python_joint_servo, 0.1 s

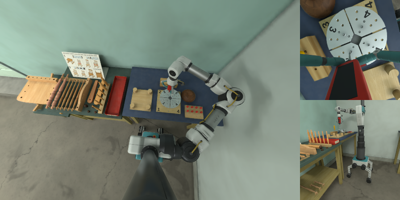R joints 107 42 -95 102 -80 95 112, 485 -133 1045, 0 -6 -100, -61 79 -5, 27, tips 0 -17 166, 14 8 166, -22 13 166. Torso joints 353. Base. Camera 65 -2 1852, 36 4 -93, 11 -99 0
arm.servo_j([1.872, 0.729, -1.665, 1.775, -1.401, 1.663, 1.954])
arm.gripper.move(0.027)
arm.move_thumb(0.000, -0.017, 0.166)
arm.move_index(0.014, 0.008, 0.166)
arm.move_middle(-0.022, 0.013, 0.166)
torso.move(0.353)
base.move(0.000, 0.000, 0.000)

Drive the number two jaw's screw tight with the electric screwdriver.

arm.servo_j([1.871, 0.729, -1.665, 1.774, -1.398, 1.664, 1.953])
arm.gripper.move(0.012)
arm.move_thumb(0.000, -0.009, 0.161)
arm.move_index(0.001, 0.006, 0.160)
arm.move_middle(-0.006, 0.004, 0.159)
